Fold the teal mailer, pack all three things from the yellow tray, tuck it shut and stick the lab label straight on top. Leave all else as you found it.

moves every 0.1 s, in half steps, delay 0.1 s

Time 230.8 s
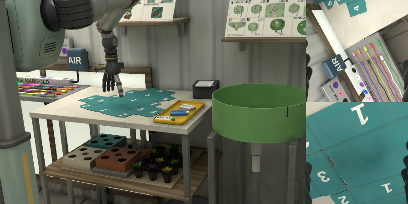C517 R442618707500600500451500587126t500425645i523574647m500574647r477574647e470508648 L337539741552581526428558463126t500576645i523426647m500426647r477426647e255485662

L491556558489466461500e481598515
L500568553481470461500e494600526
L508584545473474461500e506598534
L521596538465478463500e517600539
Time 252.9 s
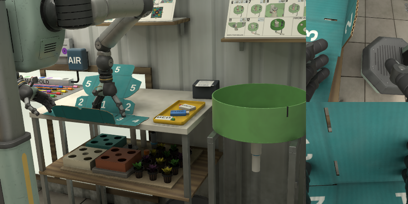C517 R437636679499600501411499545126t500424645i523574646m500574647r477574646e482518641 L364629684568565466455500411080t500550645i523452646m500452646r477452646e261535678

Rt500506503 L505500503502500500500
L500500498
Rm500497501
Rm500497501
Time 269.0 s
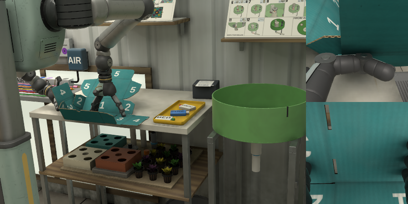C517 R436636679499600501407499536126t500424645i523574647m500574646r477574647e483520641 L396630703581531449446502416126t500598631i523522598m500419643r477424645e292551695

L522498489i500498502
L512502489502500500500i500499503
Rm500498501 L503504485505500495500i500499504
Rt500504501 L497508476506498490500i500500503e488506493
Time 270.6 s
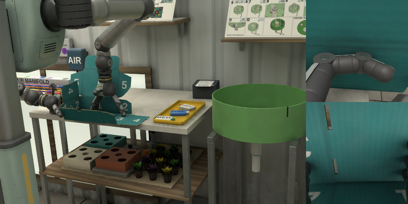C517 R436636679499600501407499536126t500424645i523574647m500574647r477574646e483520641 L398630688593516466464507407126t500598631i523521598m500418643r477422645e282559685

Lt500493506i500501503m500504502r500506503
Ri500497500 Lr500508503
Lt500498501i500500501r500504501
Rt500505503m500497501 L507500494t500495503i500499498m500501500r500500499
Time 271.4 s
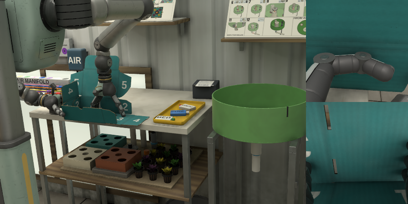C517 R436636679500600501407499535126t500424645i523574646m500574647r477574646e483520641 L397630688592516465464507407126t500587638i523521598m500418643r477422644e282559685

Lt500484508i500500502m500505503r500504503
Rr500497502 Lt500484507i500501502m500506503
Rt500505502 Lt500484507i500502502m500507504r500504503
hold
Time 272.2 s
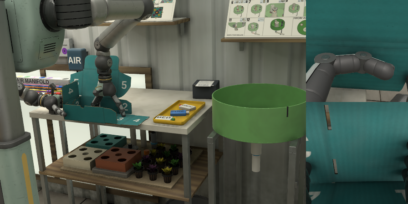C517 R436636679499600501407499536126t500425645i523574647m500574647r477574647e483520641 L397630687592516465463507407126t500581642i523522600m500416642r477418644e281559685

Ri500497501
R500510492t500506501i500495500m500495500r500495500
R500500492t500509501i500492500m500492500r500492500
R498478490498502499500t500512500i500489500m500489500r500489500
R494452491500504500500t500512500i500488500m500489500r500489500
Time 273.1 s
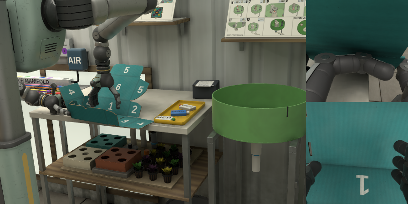C517 R433624678497600502409496540099t500440645i523556647m500556647r477557647e486513638 L398630687592516465464507407126t500568648i523522599m500424647r477425647e282559685

R468438503505502513500t500507500i500489500m500489500r500488500e511474487 Lt500498500i500499499
R462442505505500513500t500508500i500489500m500489500r500488500e508480490 Lt500498500i500500501m500499500
R459444508505500513500t500509500i500490500m500490500r500490500e506482492 Lt500497500i500501502
R455446510506500515500t500509500i500495500m500495500r500495500e501484496 Li500501503
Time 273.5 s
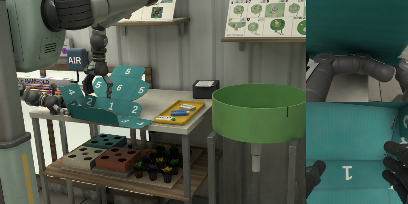C517 R426610679487599506410486542079t500447645i523543647m500543647r477543647e489506635 L398630687593516465464507407123t500565648i523521598m500424646r477425647e282559685

R452450515508500515500t500510500i500496500m500496500r500497500 Lt500496500i500501502
R450456516508500515500t500510500r500498500 Li500501502
R447460519508500519500t500500499 Lt500496501i500501500
R445466521509500521500t500512498i500491499m500492499r500491499 Li500501498
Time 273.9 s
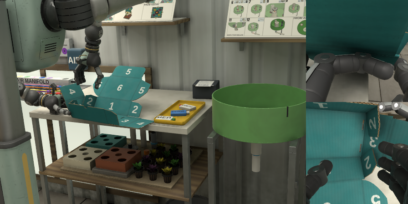C517 R415599682477597511413474541062t500457646i523537647m500537647r477537647e489503634 L398630687593516465464507407121t500562648i523522601m500424646r477425647e282559685

R445472521507500521500t500502500i500499500m500499500r500499500 Lt500496500i500500496
R442474524507500521500t500501500i500501500 Lt500496500i500499497
R440478524507500523500t500500501e496518507
R442484524507502523500t500501500m500502500r500502500e496520507 Li500499501
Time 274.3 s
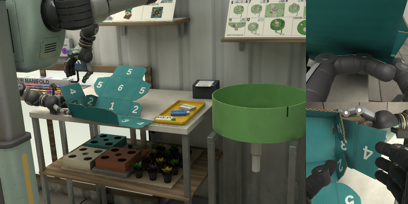C517 R400592689460590517419457539056t500461645i523535647m500535646r477535647e488507636 L398630688593516465464507407117t500558648i523522597m500424646r477425647e282559685

R455488519506502517500 Li500499502
R468492512503500514500 Li500499504
R483496506 Li500499504
Li500499504
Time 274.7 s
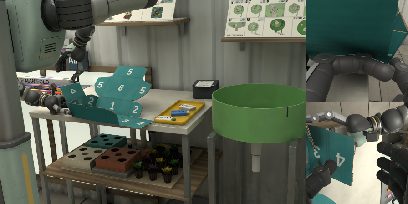C517 R392590693451585520424447538056t500462645i523535647m500536646r477536647e487510637 L398630688593516465464507407116t500557648i523521599m500424646r477425647e282559685

Li500500502
Li500501499
Li500502496
Lt500498499i500502494
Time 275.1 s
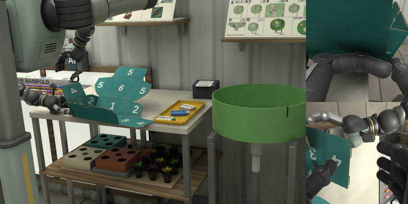C517 R391590693450584520425446538056t500462645i523535647m500536646r477536647e487510637 L398630688593516466464507407116t500557648i523521602m500424646r477425647e282559685

Lt500508497i500502494
Lt500506499i500501496
Lt500510498i500499501
Lt500514496i500499503
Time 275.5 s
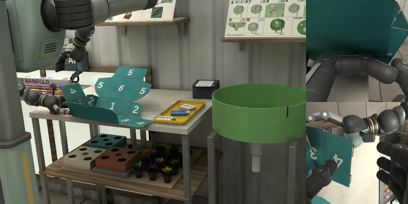C517 R391590693450584520425446538056t500462645i523535647m500536646r477536647e487510637 L398630688593516465464507407119t500561647i523523595m500424646r477425647e282559685

Lt500515495
Lt500513496i500499504
Lt500509496i500498504
Lt500508497i500498505
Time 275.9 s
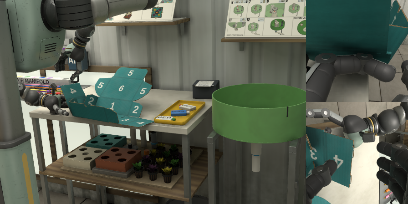C517 R391590693450584520425446538056t500462645i523535647m500536646r477536647e487510637 L398630688593516466464507407126t500577642i523522599m500424646r477425647e282559685

Lt500507497i500499502
Li500500499
Lt500505498
Lt500505498i500501498
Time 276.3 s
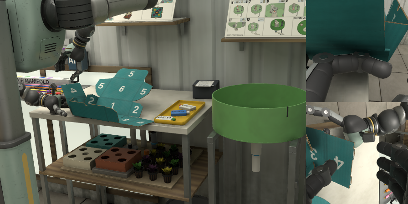C517 R391590693450584520425446538056t500462645i523535647m500536646r477536647e487510637 L398630688593516466464507407126t500583640i523521602m500424646r477425647e282559685

Ri500501500r500501500 Lt500505498
R509498494500502498500t500496500i500505500m500504500r500504500 L499498496500500502500t500505497
R522500491499504496500t500493500i500508500m500508500r500508500 L497498495t500506496
R542500486498508490500t500490500i500510500m500510500r500510500 L490496494501502504500t500506496
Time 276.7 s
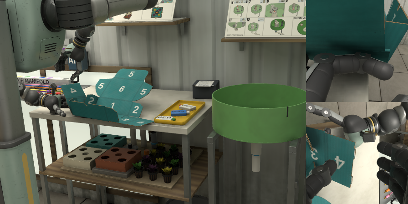C517 R392590693450584520425447538057t500462645i523537647m500537646r477537647e487510637 L398630687592516466464507407126t500589637i523522600m500424646r477425647e281559685

R559500480494512485500t500488500i500511500m500511500r500511500 L486496493500504508500
R568502476494514483500t500487500i500512500m500512500r500511500 L484494493500506510500t500503498
R572506475494514481500t500487500i500512500m500512500r500512500e514474482 L484494491502506510500t500503498
R572510475492512481500t500487500i500512500m500512500r500512500e511474485 L484496491502504510500t500503498
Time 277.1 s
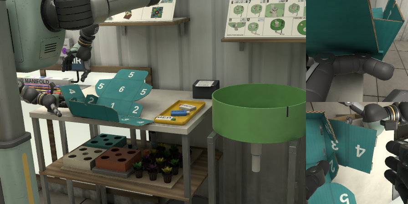C517 R403590690460589521423455546082t500450645i523549647m500549647r477549647e491507633 L395630686591521463461505408126t500595634i523522600m500424646r477425647e280556685

R572512475492510481500t500488500i500511500m500511500r500512500 L484496491500504510500t500503498
R569516472492506481500t500488500i500511500m500511500r500511500 L486496491500504508500
R567518470490504482500t500487500i500511500m500510500r500511500 L486494493502504508500
R565522469490502484500t500492501i500509500m500510500r500508500 L486496493500504508500
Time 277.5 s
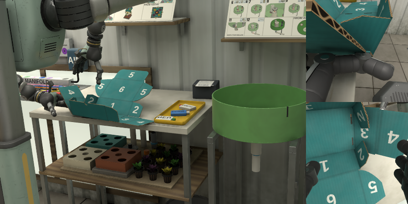C517 R421594683476596517422471555115t500433645i523566647m500566647r477566647e495502628 L391630685588528460458503409126t500598631i523522600m500424646r477425647e277551686

R563528469491500486500t500495500i500506500r500506500 L490496494499504506500
R559536470491500486500t500496499e508502492
R554544469491500486500e505508497
R549548472493500487500e504516499
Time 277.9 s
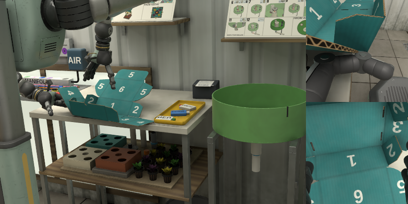C517 R432600678485598511420482557126t500427646i523574647m500574647r477574647e497503626 L389629684586531459456502410126t500598631i523522600m500424646r477425647e276550686

R546554475493500487500e501520504
R536560479491500490500e494526512
R527566483494500491500e488536517
R518572488496500491500e488538519
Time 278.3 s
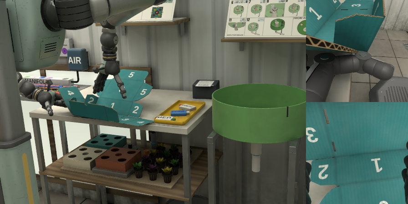C517 R442612673494600504419493558126t500424645i523574647m500574647r477574647e497507627 L389629684586531459456502410126t500598631i523522600m500424646r477425647e277549686

R512574491496500493500
R509566494497500495500
R505558495
R503546497
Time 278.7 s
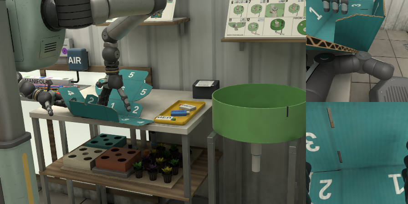C517 R446628671499600501418499558126t500424645i523574647m500574647r477574647e494516631 L389629684586531459456502410126t500598631i523522600m500424646r477425647e277549686

R501534498
R501524498
R500516498i500499500 Li500500499
R498510499500498500500r500499500
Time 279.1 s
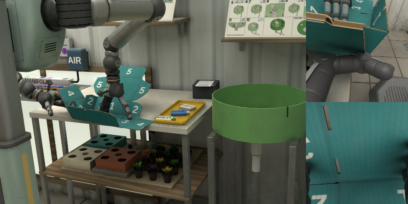C517 R446636671499600501418499558126t500424644i523575647m500575647r477575647e493522632 L389629684586531459456502410126t500598631i523522600m500424646r477425647e277549686

R495510503498494499500t500501501 L501500498i500500499
R488510509498490499500t500502501
R479510515500484498500i500500499m500500499e473502525
R475510518498480499500t500504501r500501499e466500530
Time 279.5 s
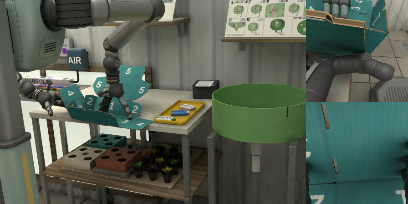C517 R445636672499600501416498555126t500422644i523574647m500573647r477573647e492522633 L389629684586531459456502410126t500598631i523522599m500424646r477425647e277550687

R474510520498478499500t500504502m500501499 Li500500501
R477508516498480499500t500505502r500502499 Li500500502
R482508510498486499500t500506503i500501500m500502500 Li500500501
R491512504
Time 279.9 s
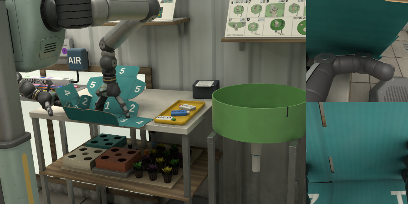C517 R441636676499600501410498543126t500421643i523573646m500573646r477573646e488521637 L389629684586531459456502410126t500598631i523522599m500424647r477425647e277550686

R496516499500496498500t500507503
R497518497
Rt500508504
Rr500501500
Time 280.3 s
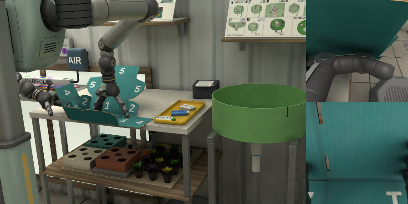C517 R440636677499600502409498541126t500422644i523574646m500575646r477574646e487521638 L389629684586531459456502410126t500598631i523522600m500423646r477425647e277550686

Rt500509504i500500501
R497518497
R498514499t500510503
R499510502498496499500
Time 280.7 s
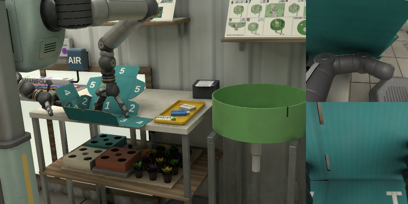C517 R440636677499600501409499541126t500423644i523575646m500575646r477574646e486521638 L389629684586531459456502410126t500598631i523522600m500423646r477425647e277550686

R490508511500490500500m500499500
R479510517500484500500
R473510518500482500500t500508503
R476510514500486500500r500500501
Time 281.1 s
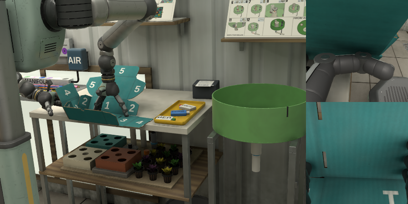C517 R439636679499600501406499535126t500425645i523574647m500573647r477574646e485521639 L389629684586531459456502410126t500598631i523522600m500423646r477425647e276550686

R485512506m500501500
R493518497t500507503
hold
R497520497500498498500
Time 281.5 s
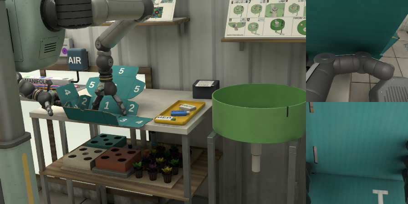C517 R436636681499600501405499530126t500425645i523573647m500573647r477574647e482521641 L389629684586531459456502410126t500598631i523522600m500423646r477425647e276550686

Ri500501499
Rm500501500
Rr500499499
L496498501
Rt500506503m500501500 L488498503502500501500
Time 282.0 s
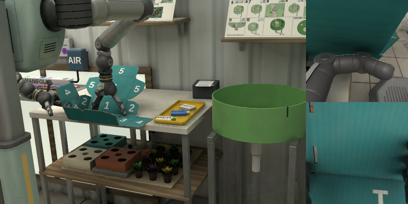C517 R436636681499600501405499530126t500425645i523574646m500574647r477575646e482521641 L389629684586531459456502410126t500598631i523522600m500423646r477425647e276550686

R497514497 L475498508505500503500
R497510497 L463498511505500503500
R499498494i500501500r500499501 L465496510
R502484491 L475496506502500501500
